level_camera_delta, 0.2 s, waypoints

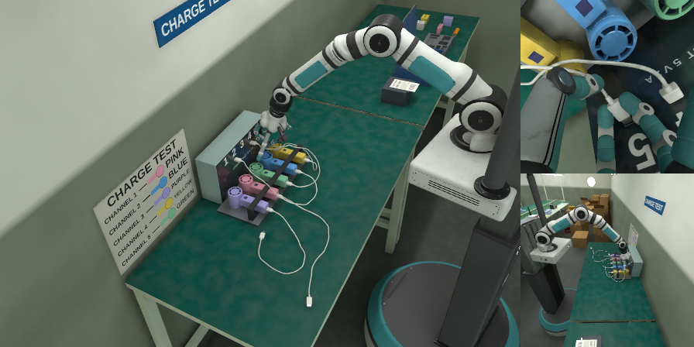R -54 1096 1470, -31 93 17, -78 -36 52, 23, tips 0 -19 146, 113 -36 129, 13 15 147, -13 15 146, -113 -37 129. Base. Camera 1218, -5 65 76, 100 7 0

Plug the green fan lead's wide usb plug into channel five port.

R498494501501500501485t500500500i500499500m482501494r518501494l500500500
